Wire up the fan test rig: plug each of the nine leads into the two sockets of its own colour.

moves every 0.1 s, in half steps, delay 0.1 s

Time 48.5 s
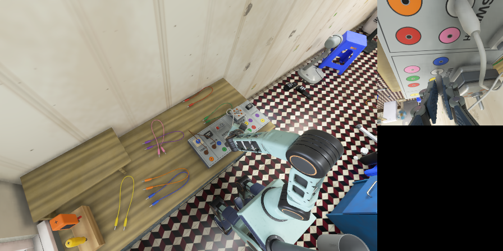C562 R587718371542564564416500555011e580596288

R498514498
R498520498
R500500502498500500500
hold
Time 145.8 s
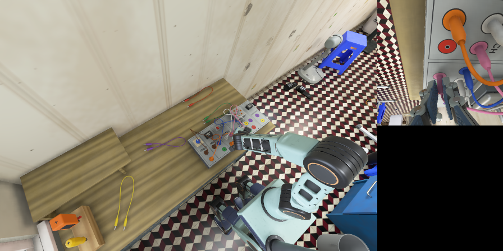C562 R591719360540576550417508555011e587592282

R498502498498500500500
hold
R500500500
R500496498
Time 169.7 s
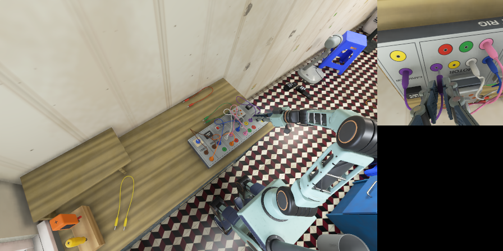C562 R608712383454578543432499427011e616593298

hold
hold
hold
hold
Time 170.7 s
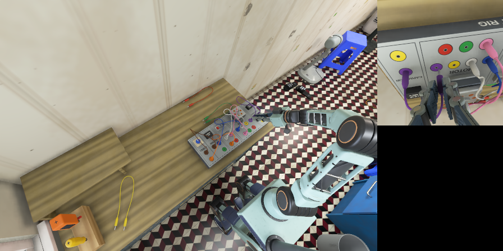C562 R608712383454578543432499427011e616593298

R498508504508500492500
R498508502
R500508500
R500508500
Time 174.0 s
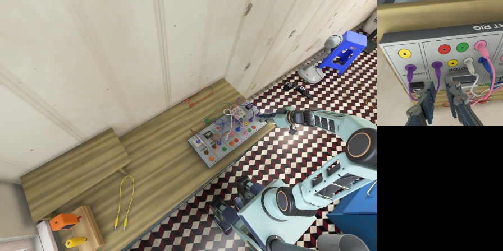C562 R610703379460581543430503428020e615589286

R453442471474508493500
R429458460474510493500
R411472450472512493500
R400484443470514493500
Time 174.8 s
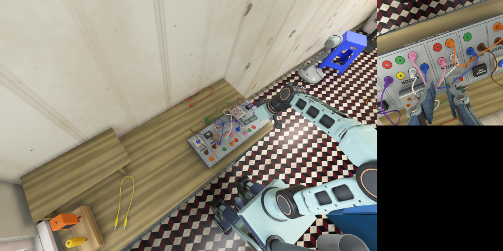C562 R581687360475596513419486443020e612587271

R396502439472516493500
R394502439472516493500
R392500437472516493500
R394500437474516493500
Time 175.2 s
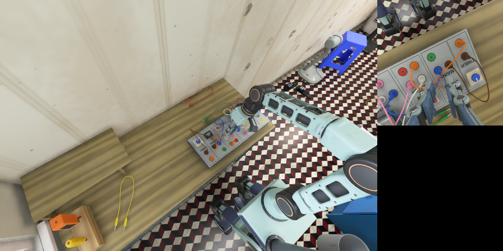C562 R558687346483598494412482457020e606588278

R394500437476516493500
R396502439476516493500
R394502437476516493500
R394502437478516495500
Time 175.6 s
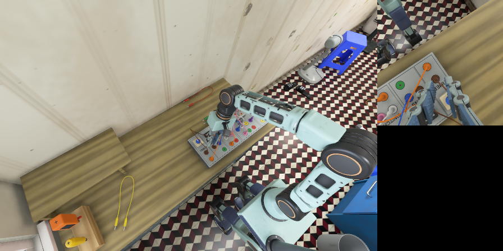C562 R532687330489596474405482473020e597591288

R394502435480516495500
R396502435480516497500
R394502435480516497500
R394502435480516497500
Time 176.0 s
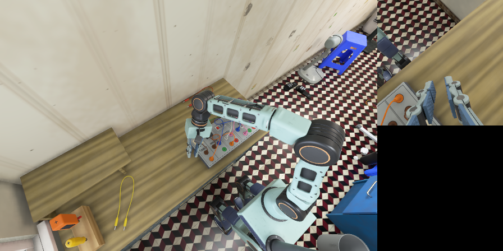C562 R508687316491591460402484487020e584596296

R394502435482516497500
R396502437482516499500
R396502435482518499500
R394502435482518499500
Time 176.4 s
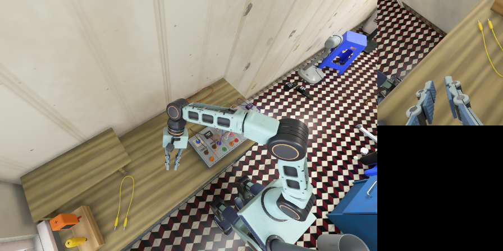C562 R486688301489585449401488500020e570605300

R396502435484516500500
R396502435486516500500
R396504437486518500500
R396510437484518500500
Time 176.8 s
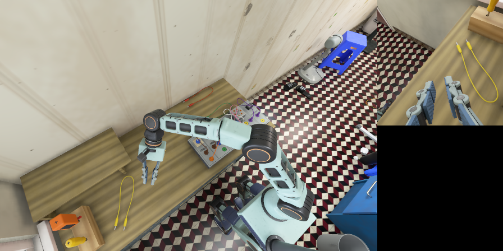C562 R463688286485579440401492514020e555616301

R404522441484516500500
R412534446486514502500
R429548458488514502500
R447564469488514502500
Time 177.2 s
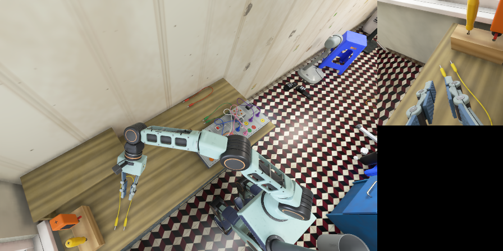C562 R442693272479572433403496525020e541631298

R463582481488514502500
R476598489488514500500
R486594492490512500500
R490576492492508500500
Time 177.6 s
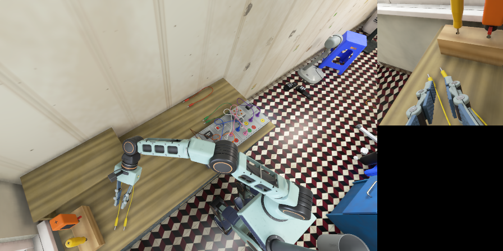C562 R433710266473565429406499535020e536642299

R494546494
R498520498500502502500
hold
hold
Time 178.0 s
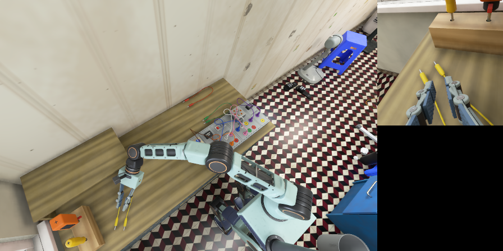C562 R432721265471563428408501538020e534647301

R498502498500500500508
R489510480
R481520461
R479526453500502500500
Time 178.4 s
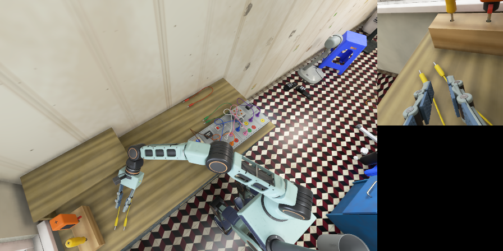C562 R431722263470562428408500539028e533648300

R479528453
R481528459
R485530466
R489524482
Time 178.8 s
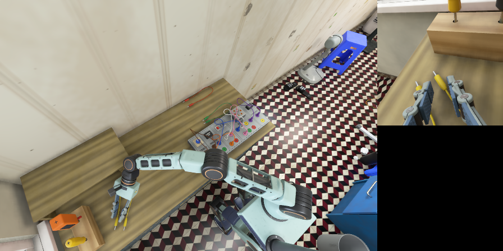C562 R427728253470562428408501539028e530653294

R496518488
R498510496
hold
hold
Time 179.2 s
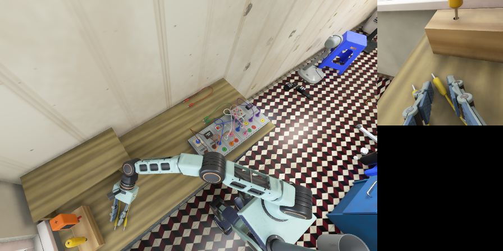C562 R425731250469562428408500539028e528656293

R500510496502500500472
hold
R498508498
hold
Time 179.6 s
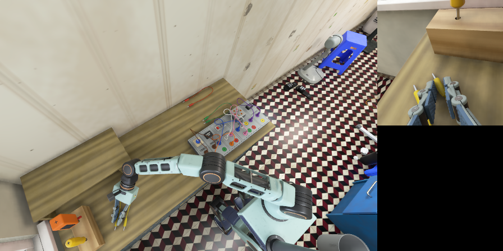C562 R426731249470562428408500539012e528656293

hold
hold
R502490512
R509462532504500502500
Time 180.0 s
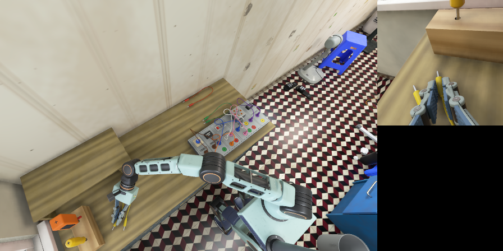C562 R425731250470563428408500539011e528655293

R522434559510500508500
R537428589522500515500
R545432609533500521500
R547432617543502523500
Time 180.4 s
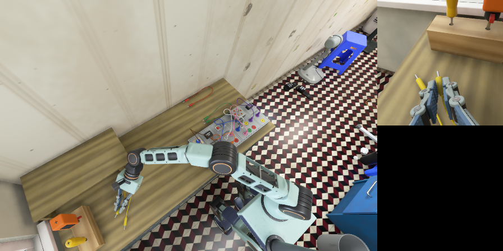C562 R431718265463568436409487539011e536641298

R549430615549502523500
R549430613555504524500
R549432615561506524500
R547434613565506520500
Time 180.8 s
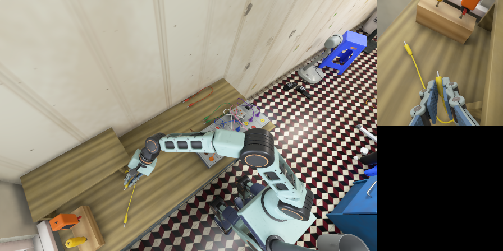C562 R442703290447578466416456531011e555615297

R547434615567508518500
R549434617568508514500
R553440613562506508500
R559444614554504504500
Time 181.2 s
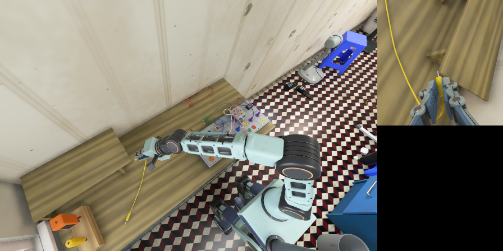C562 R453689316436576508424435507011e572599286

R565452614544502499500
R571460612534498491500
R575468608526496487500
R581472608524498485500
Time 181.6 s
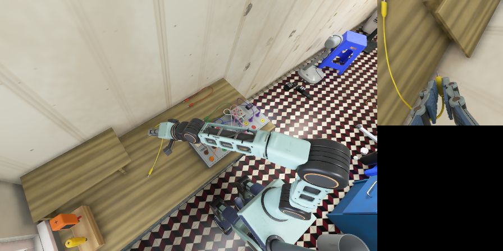C562 R468679341437572531423438486011e582594281

R585472610524498483500
R585472610523496481500
R583474608523496481500
R583474608521498481500
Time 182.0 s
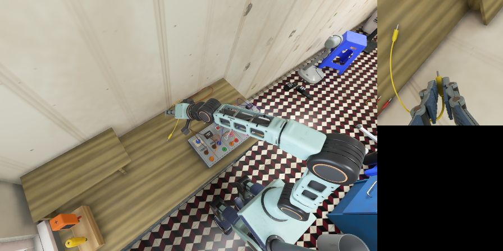C562 R486673365445572541417452474011e589592283

R585472610521498481500
R583474606519496481500
R583474606517496480500
R583472608517498478500
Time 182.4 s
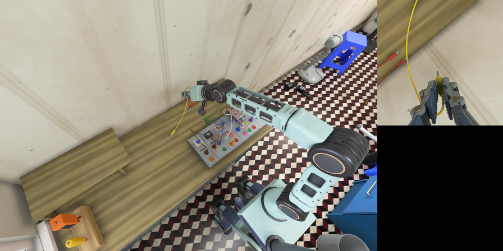C562 R502667386453572550412466466011e592592288

R583472608517498478500
R585472608517496478500
R587480594513496480500
R584490570510496484500
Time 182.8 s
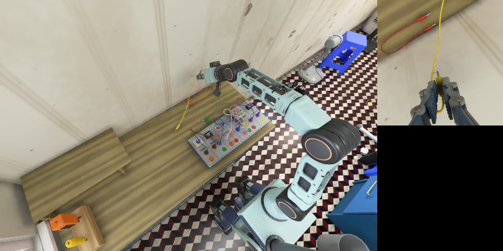C562 R523661412464573558409488459011e592594295

R589498544508496488500
R594510515504494490500
R600522489502492490500
R599534463500492490500
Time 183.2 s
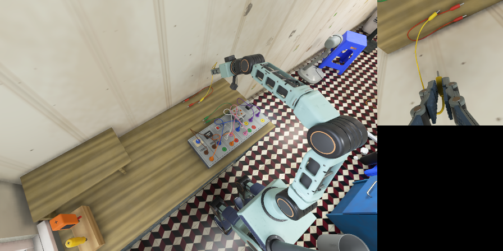C562 R543662420469573560411499455011e597594298

R596544439496490492500
R594550425494486494500
R598552421494484496500
R598554419492484498500
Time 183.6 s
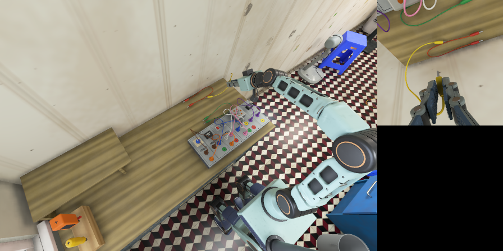C562 R562670409468575557414502449011e607590288

R598556417490482500500
R598558417490482502500
R598562419492482504500
R592566425492482504500
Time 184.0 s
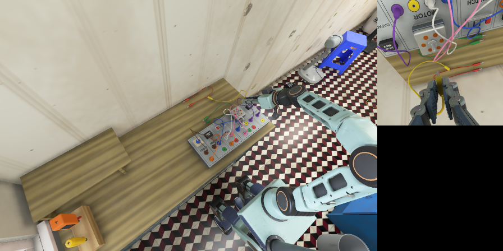C562 R587684389459578548422498437011e612588278

R576582438494482504500
R557604456496484502500
R527606479498488502500
R502586500
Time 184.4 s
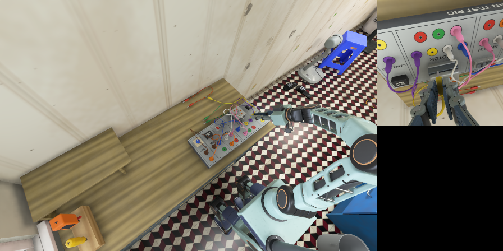C562 R602703377451577540430494428011e616589284

R490554506
R494522504
R500504500500500498500
hold
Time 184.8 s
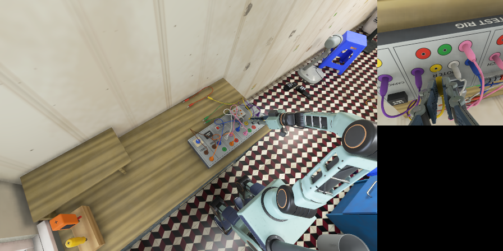C562 R601713378451578539431494427011e618592295

hold
R498502502502500498500
R496504502508500494500
R496506500508500494500
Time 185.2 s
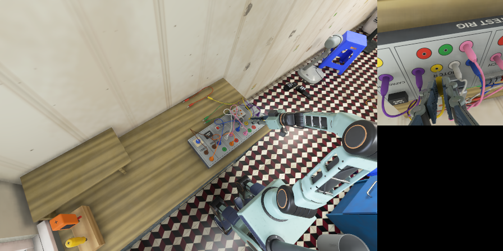C562 R600713378452578540431496427011e618592295

R498508500
R498508500
R500508500
R500508500
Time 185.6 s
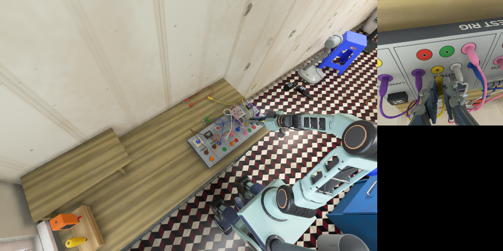C562 R600715378454578543431499427011e618592295

R500508500
R500506500
hold
hold
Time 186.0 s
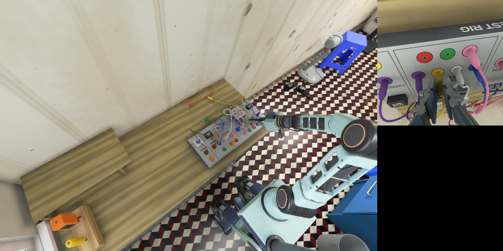C562 R600716378454578543431499427011e618592296

hold
R500504500
R500508500
R500512500
R500512500
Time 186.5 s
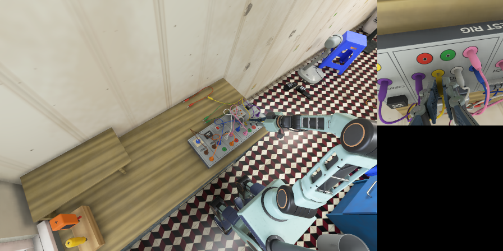C562 R600717378454578543431499427011e618592297

R500512500
R500512500
R500516500
R502518500
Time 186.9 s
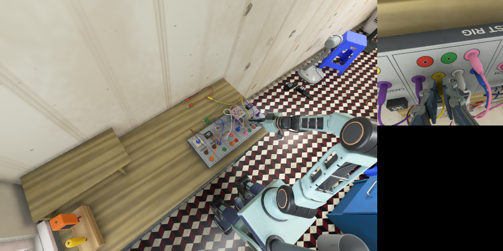C562 R600718378453577543431499427011e619593298

R502518500
R502518498
R502524498
R502528498
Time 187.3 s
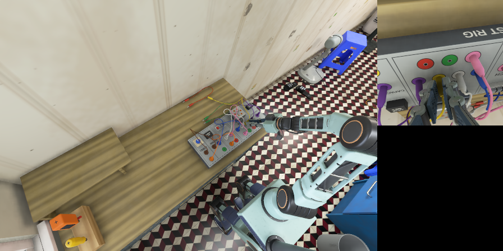C562 R600719378452576544431499427011e619593300

R500502502498500498500
R500498500
hold
hold
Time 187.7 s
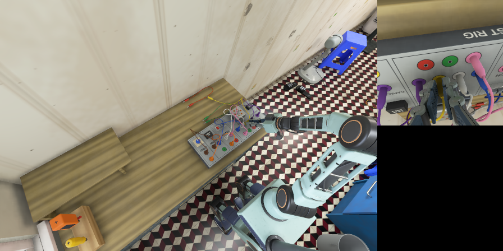C562 R600720378453577543431499427011e619594299

hold
hold
R502498500498500498510
R502498500498500498509
hold
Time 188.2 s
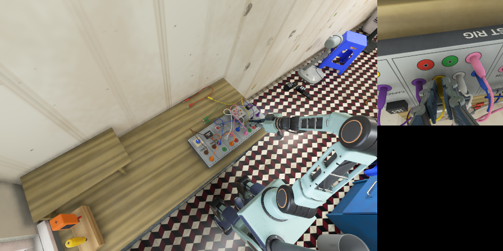C562 R600720378453577543431499427011e619593299

hold
R502494496
R510466488498504500500
R518440483492508502500
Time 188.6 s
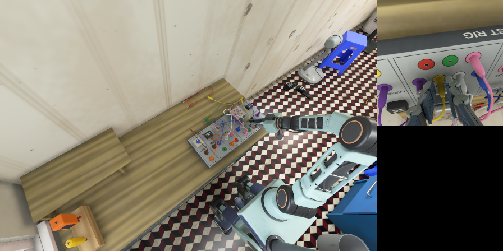C562 R601719378454578543431499427020e619593298

R510430490480518503500
R500434504470530503500
R490442512466536499500
R486452516466536495500
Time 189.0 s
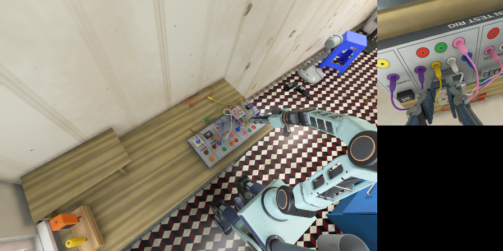C562 R602705376458582538422489438020e615589285

R483458520466538493500
R479460527464542491500
R475460531462546487500
R471466537464550485500
